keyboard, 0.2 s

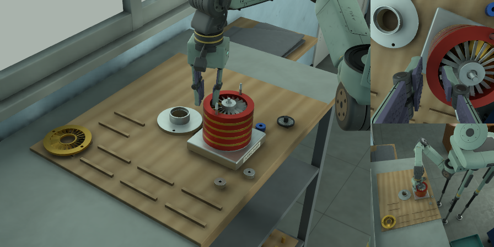R 49 630 979, 0 100 2, 96 0 -28, 26. Base. Camera 780, 0 59 81, 100 1 0

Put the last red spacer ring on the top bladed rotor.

> a1 r20
